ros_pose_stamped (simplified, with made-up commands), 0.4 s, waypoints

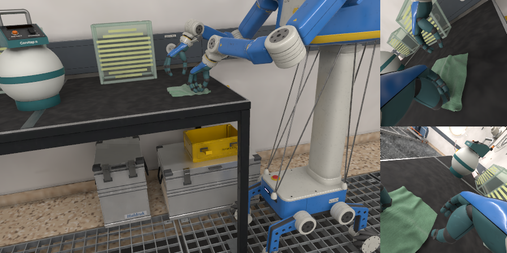R 556 -249 900, 0 11 -99, 100 -2 -1, 47, tips 15 16 124, 21 78 125, 4 78 125. L 488 -99 844, -3 -5 -100, -70 71 -2, 3, tips 17 -43 120, 20 -57 122, 5 -65 124. Base. Camera 818 1095 1172, -21 -90 -37, -97 25 -6
right_pose: {position: {x: 0.5565, y: -0.2495, z: 0.8997}, orientation: {x: -0.712, y: -0.700, z: -0.037, w: 0.041}}
right_gripper: {position: 0.0468}
right_thumb: {thumb_x: 0.0151, thumb_y: 0.0162, thumb_z: 0.1239}
right_index: {index_x: 0.0209, index_y: 0.0779, index_z: 0.1253}
right_middle: {middle_x: 0.0041, middle_y: 0.0780, middle_z: 0.1254}
left_pose: {position: {x: 0.4875, y: -0.0994, z: 0.8436}, orientation: {x: 0.377, y: -0.926, z: 0.018, w: 0.022}}
left_gripper: {position: 0.0028}
left_thumb: {thumb_x: 0.0167, thumb_y: -0.0431, thumb_z: 0.1197}
left_index: {index_x: 0.0205, index_y: -0.0569, index_z: 0.1223}
left_middle: {middle_x: 0.0047, middle_y: -0.0649, middle_z: 0.1237}
base: {forward: 0.0000, left: 0.0000, turn_left: 0.000}

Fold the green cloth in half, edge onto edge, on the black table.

right_pose: {position: {x: 0.5562, y: -0.2495, z: 0.8998}, orientation: {x: -0.711, y: -0.701, z: -0.037, w: 0.041}}
right_gripper: {position: 0.0467}
right_thumb: {thumb_x: 0.0153, thumb_y: 0.0165, thumb_z: 0.1239}
right_index: {index_x: 0.0208, index_y: 0.0781, index_z: 0.1253}
right_middle: {middle_x: 0.0041, middle_y: 0.0773, middle_z: 0.1254}
left_pose: {position: {x: 0.4873, y: -0.0995, z: 0.8438}, orientation: {x: 0.378, y: -0.925, z: 0.019, w: 0.021}}
left_gripper: {position: 0.0311}
left_thumb: {thumb_x: 0.0149, thumb_y: -0.0234, thumb_z: 0.1248}
left_index: {index_x: 0.0213, index_y: -0.0689, index_z: 0.1253}
left_middle: {middle_x: 0.0041, middle_y: -0.0708, middle_z: 0.1257}
